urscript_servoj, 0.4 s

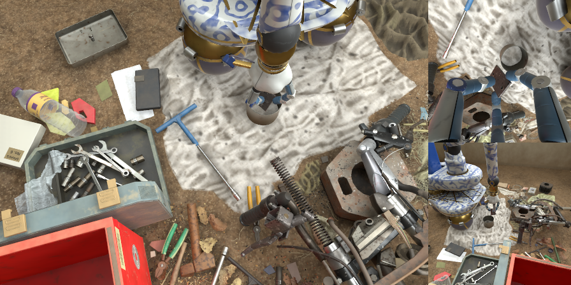R joints 25 54 3 125 -23 5 -116, 358 -116 206, -6 3 -100, -45 89 5, 30, tips 0 -17 141, 24 6 144, -25 6 144. Torso joints 50. Camera 750 -337 991, -37 8 -93, 29 96 -3
servoj([0.4320, 0.9388, 0.0547, 2.1849, -0.4068, 0.0899, -2.0300])
rq_move(202)
set_thumb([0.000, -0.017, 0.141])
set_index([0.024, 0.006, 0.144])
set_middle([-0.025, 0.006, 0.144])
set_torso([0.050])

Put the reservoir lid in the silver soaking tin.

servoj([0.2632, 1.0950, -0.0416, 2.1919, -0.5046, 0.0026, -2.0849])
rq_move(229)
set_index([0.006, 0.003, 0.137])
set_middle([-0.007, 0.003, 0.137])
